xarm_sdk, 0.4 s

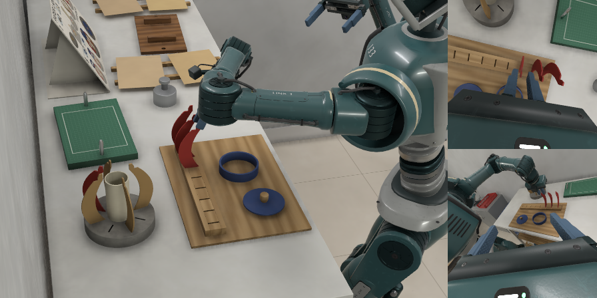R 330 -193 347, 14 93 -34, 96 -21 -19, 110. L 504 161 170, 30 30 -91, 71 -70 0, 20. Base. Camera -306 1463 1161, 40 -71 -57, -86 -51 3
right.set_servo_cartesian([330.1, -192.8, 347.4, -150.7, -67.3, 50.2])
right.set_gripper_position(850)
left.set_servo_cartesian([504.0, 161.3, 170.1, 179.8, -24.9, 45.5])
left.set_gripper_position(152)
base.move(0.0, 0.0, 0.0)

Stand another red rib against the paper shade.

right.set_servo_cartesian([330.3, -193.0, 347.2, -150.7, -67.3, 50.2])
left.set_servo_cartesian([516.0, 171.8, 134.5, 179.4, -24.7, 45.7])
base.move(0.0, 0.1, 0.0)
